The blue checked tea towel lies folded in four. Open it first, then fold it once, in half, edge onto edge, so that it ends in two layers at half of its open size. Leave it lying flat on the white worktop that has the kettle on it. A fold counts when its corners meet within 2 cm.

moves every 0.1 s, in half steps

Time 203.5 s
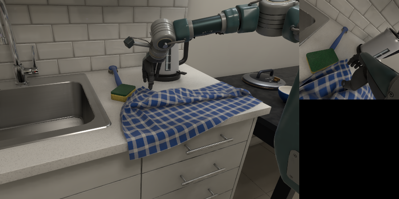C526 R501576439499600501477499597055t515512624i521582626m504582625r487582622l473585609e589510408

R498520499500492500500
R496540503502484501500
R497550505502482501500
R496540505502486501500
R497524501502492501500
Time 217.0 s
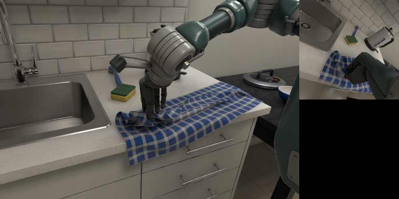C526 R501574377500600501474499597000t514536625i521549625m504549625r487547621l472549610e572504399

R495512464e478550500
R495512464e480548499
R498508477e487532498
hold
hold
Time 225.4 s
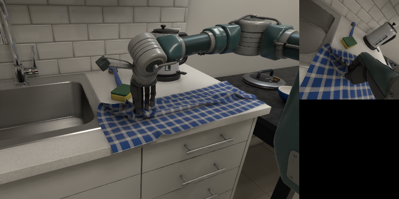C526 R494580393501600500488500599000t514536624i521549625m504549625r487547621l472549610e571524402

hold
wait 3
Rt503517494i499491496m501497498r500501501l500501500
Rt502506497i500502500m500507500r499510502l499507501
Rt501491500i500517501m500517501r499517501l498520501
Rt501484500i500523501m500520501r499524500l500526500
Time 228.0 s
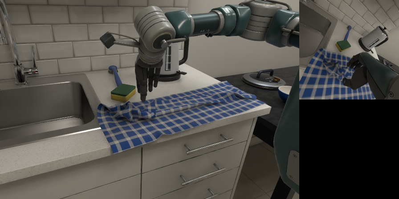C526 R498565393500600501488499599040t515519624i521574625m504574625r487575621l472577609e575511403

hold
hold
hold
hold
hold
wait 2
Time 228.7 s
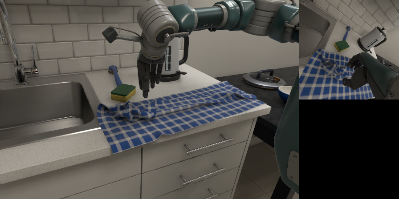C526 R498563393501600500488500599040t515519624i521574625m504574625r487575621l472577609e576509403

R492506507496486498500t500496500i500505500m500505500r500505500l500504500
R487510518490474497500t500493500i500508500m500507500r500508500l501506500
R482514527487470496500
R483514525485470495500l500504500
R482516523485468495500
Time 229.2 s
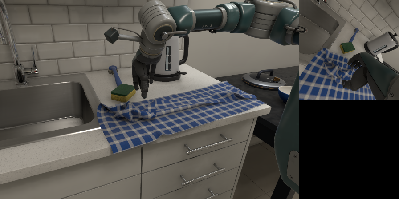C526 R495566397504600492469508595054t515512624i521581625m504581625r487582621l473583609e579512405

R482514523487468496500m500501500
R482516523487468496500
R486522520487470496500
R489536513491480496500
R493550505
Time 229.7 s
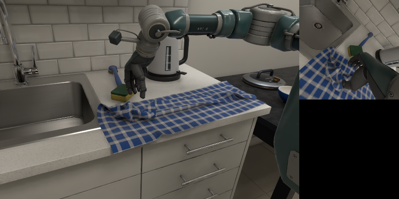C526 R492572403512598483447521582055t515512624i521582625m504582625r487582621l472584609e582518407

R496554500500498500500
R500550500
R501540498
R501532498
R499518497
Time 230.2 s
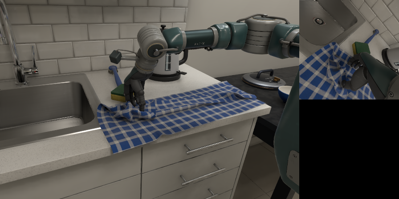C526 R492583403512598483446521582055t515512624i521582625m504582625r487582621l472584609e581524407

hold
hold
hold
R502498496t500506500i500495500m500495500r500495500l500495500
R503500495
R503500493i500495500m500495500r500495500l500495500
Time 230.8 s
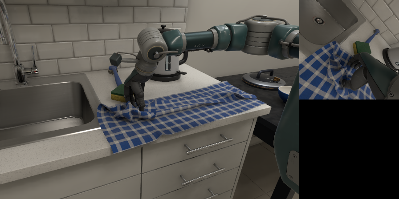C526 R492584403512598483446521582048t515516624i521578625m504578625r487579621l472581609e581524407

R503502493t500504500i500495500m500495500r500495500l500495500
R503500493t500503500i500495500m500495500r500495500l500495500
R504500491t500503500i500495500m500495500r500495500l500495500
R504500491t500503500i500495500m500495500r500495500l500495500
R504502491t500504500i500495500m500495500r500495500l500495500
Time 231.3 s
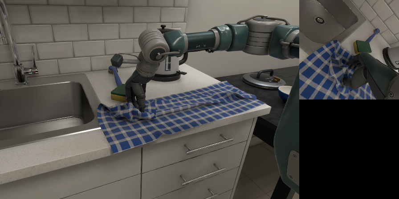C526 R493585401512598483446521582036t515520624i521571625m504571625r488572621l472573609e582524407

R502502492t500504500i500495500m500495500r500495500l500495500
R502502492t500504500i500495500m500495500r500495500l500495500
R503500493t500504500i500495500m500495500r500495500l500495500
R503500493t500504500i500495500m500495500r500495500l500495500
R503498493t500504500i500495500m500495500r500495500l500495500
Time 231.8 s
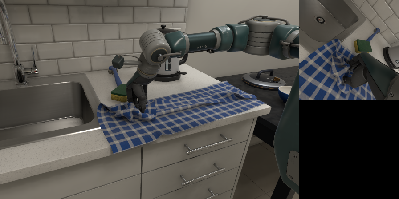C526 R494585400512598483446521582022t515526624i521563625m504564626r488564621l472566609e582524408

R504498491t500504500i500495500m500495500r500495500l500495500
R504498491t500504500i500495500m500494500r500495500l500495500
R503500493t500505500i500495500m500494500r500495500l500495500
R503500493t500505500i500495500m500494500r500495500l500494500
R503500493t500505500i500494500m500494500r500495500l500494500
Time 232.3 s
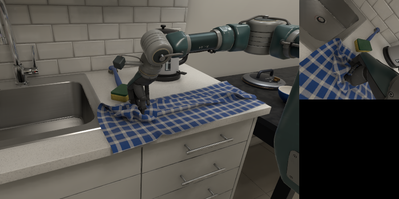C526 R495585399512598483446521582008t515532624i521556626m504555626r487556622l472558609e583524408

R503498493t500505500i500494500m500494500r500495500l500494500
R503498493t500505500i500494499m500494499r500495500l501494500
Rt500505500i500494498m500495499r500495500l501495500
Rt500506500r500495500
Rt500507500
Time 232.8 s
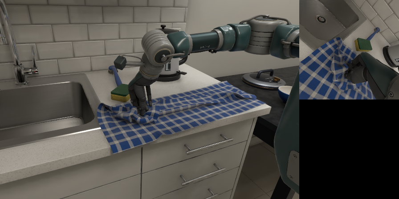C526 R495585398512598483446521582000t515536625i521551626m504547625r487549622l473549610e583524408

Rt500505499i500498500
Rt501511496i499495498m500498499
Rt502517493i499490496m501496498
Rt502521492i498488496m501495498
hold
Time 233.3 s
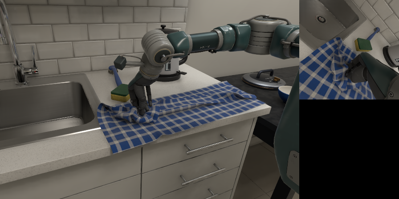C526 R495585398512598483446521582000t514540625i521552626m504545624r487547622l473549609e583524408

hold
hold
hold
R500482496
R503466495
R504456491
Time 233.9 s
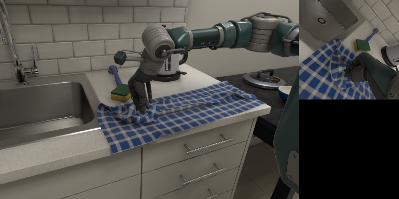C526 R495580397512598483447521582000t514540625i520552626m505545625r487547622l473549609e583522408

R504458491
R503458490
R503462490
R502476492
hold
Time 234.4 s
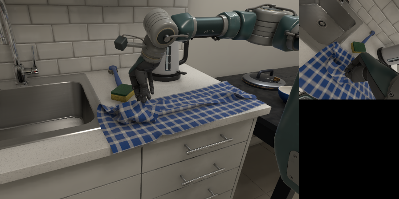C526 R496572395512598483446521582000t514540625i520552626m505545625r487547622l473549609e584517408

R501498498
hold
hold
R494484481502502501500
R487470467504504502500
R480462455505504503500
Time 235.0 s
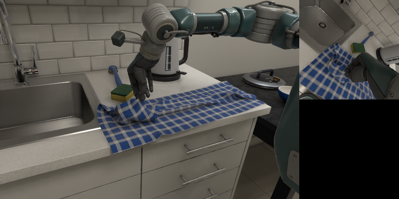C526 R495568392511598484448519583000t514540625i520552626m505545625r487547622l473549609e582515407

R480468455505504503500
R479476452504504502500
R478488449504506502500
R477498447504508502500
R478506449504508502500
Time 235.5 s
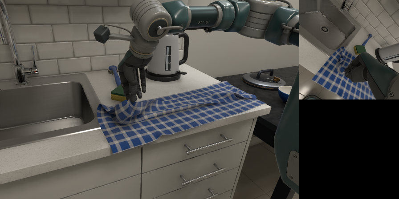C526 R489565380508599487452515586000t514540625i520552626m505545625r487547622l473549609e573511401

R482508455504508502500
R485508462504506502500
R492506476
hold
R501500498
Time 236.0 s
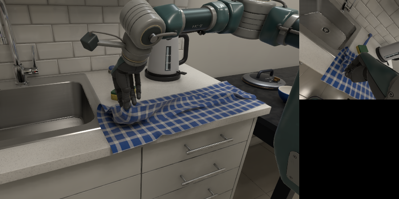C526 R486566374507599489455513588000t514540625i520552626m505545625r487547622l473549609e567511397

hold
hold
hold
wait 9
R498508486502502501500
R494518475
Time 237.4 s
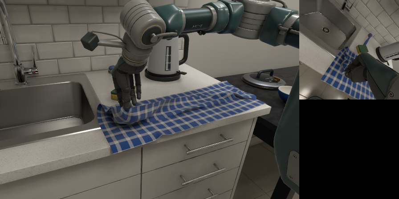C526 R486566373507599489455513588000t514540625i520552626m505545625r487547622l473549609e566511397

R492524465502502501500
R492524467501502503500
R492524467504502502500
R493524468504504502500
R493524468
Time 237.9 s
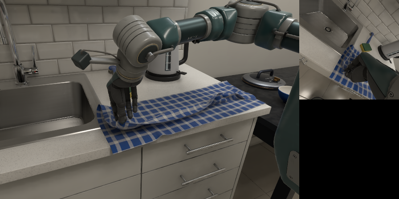C526 R483573365506599491457511590000t514540625i520552626m505545625r487547622l473549609e561514393

R493522472502502501500i500487495
R495514482
hold
hold
hold
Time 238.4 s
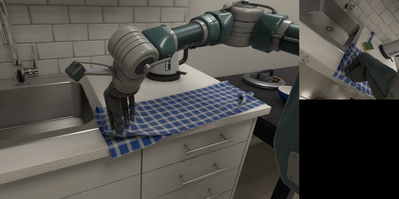C526 R482576362505599491458510590000t515540625i522552626m505545625r487547622l473549609e558515391

hold
hold
R503498499
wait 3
R500510496502500501500e497518501
R501520494505500503500e496534503
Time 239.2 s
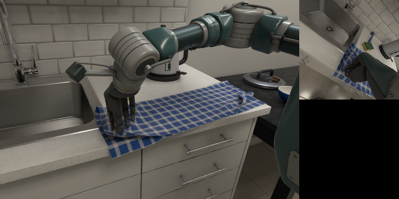C526 R482577362505600492457509590000t515540625i522552626m505545625r487547622l473549609e558516391

R502526492507500503500e492540498
R501526494506500505500e493530497
R498526495505500504500e495532497
R500522496505500503500e496526498
R500514496e498520499
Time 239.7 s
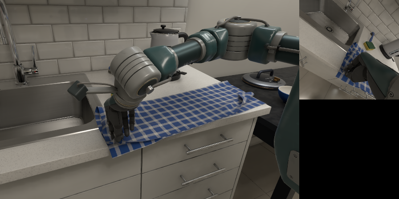C526 R482583361502600497457503590000t515540625i522552626m505545625r487547622l473549609e557524391

R502506496
hold
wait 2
R502500496t502516494i498490496m500499499r500501500l499501500
R501500494t501505497i499500499m499509501r499509501l500506500e498514499
R501500489t501490499i499512500m499519501r499516501l498517501e496516498
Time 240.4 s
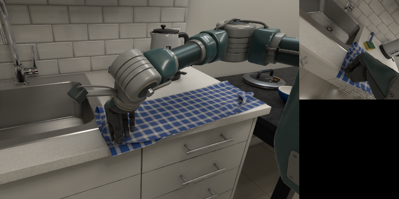C526 R482584360502600498457503590000t514541624i521553626m504547625r487549622l472550609e556526390

R501500489t501484500i500517500m500521501r500519501l499519500
R502498487t501481501i500518499m500517500r501512499l500513500
R502496487t500489501i500509499r501509499l501507499
R500492487t500497500l501505499
R502486487i500499500
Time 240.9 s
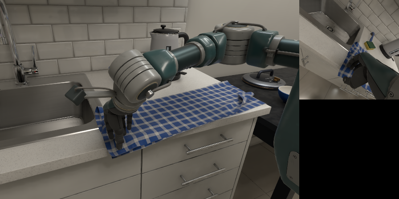C526 R482583358502600497457503590032t515523624i521570625m504569625r488569622l472570609e555527389

R503470490
R504450497
R512428512e516448512
R522422524e529422518
R519446520e526436515
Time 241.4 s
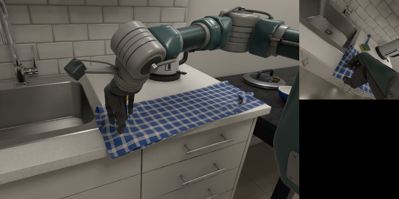C526 R484570359502600497457503590030t515524624i521569625m504569625r488570622l472572609e557517391

R510478507
hold
hold
hold
R524496518t500497500i500503500m500503500r500503500l500503500
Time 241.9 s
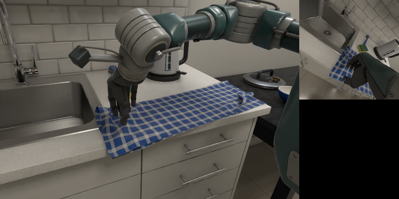C526 R485567360502600497457503590030t515524624i521569625m504570625r488570622l472572609e559513391

R549494541t500491500i500509500m500509500r500509500l500509500
R572492562498500499500t500488500i500512500m500512500r500512500l501509500
R582492569
R587490573496500498500l500504500
R587490573l499503500
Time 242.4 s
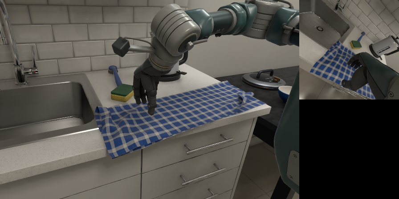C526 R502565375503600496457505590054t515513624i521581625m504582625r488582622l473582609e577511404

R587490573496500498500
R587490573
R586492575497500496500
R585494572497500496500
R586496571
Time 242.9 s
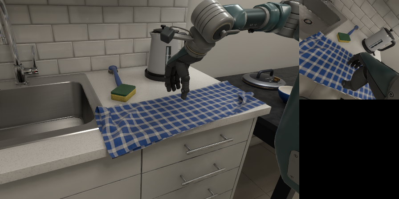C526 R522564392504600493457508590055t515512624i521582625m504582625r488582622l472584609e607512413

R587498569496500498500
R588500570495500497500
R588502570
R588502570497500496500
R587502569495500496500
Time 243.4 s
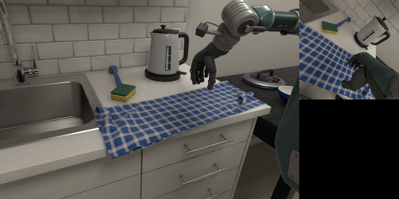C526 R548564411505599489457512590055t515512624i521582625m504582625r488582622l472584609e637516411

R587502569
R588502570496502498500
R588502570495502497500
R587502569495500497500
R585500568
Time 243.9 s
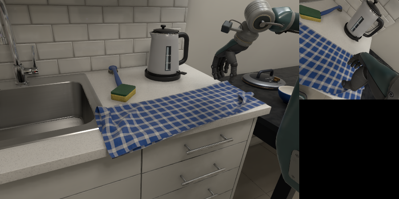C526 R571564429507599485458517589055t515512624i521582625m504582625r488582622l472584609e659520402

R584500565497500496500
R578502560497500496500
R569506556496500498500
R560514547498500499500e532504475
R551522538
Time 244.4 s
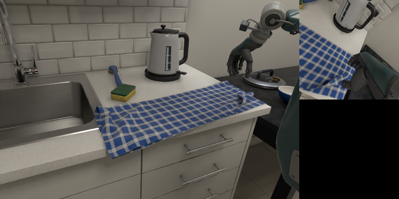C526 R590566445509598482458520589055t515512624i521582625m504582625r488582622l472584609e670523395

R542526527
R532526520
R517516511
hold
R499498497500500500500
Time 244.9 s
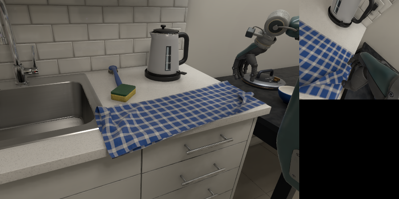C526 R598571449509598482458520589055t515512624i521582625m504582625r488582622l472584609e673524392

hold
hold
R492522498507500503500
R487544500513500506500
R490554497511500505500
R495546497
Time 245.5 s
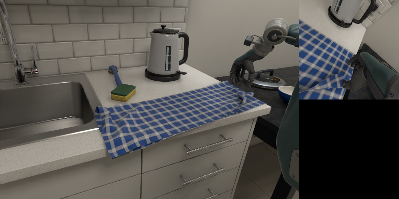C526 R596577450507599487458515589055t515512624i521582625m504582625r488582622l472584609e674526391

R497540496
R497532496
R499518497
hold
hold
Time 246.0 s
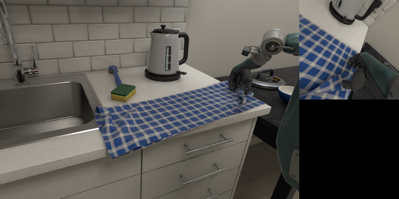C526 R596585450506599488458513590055t515512624i521582625m504582625r488582622l472584609e674528391

hold
hold
hold
R496498498
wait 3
R501498494t500504500i500497500m500497500r500497500l500496500
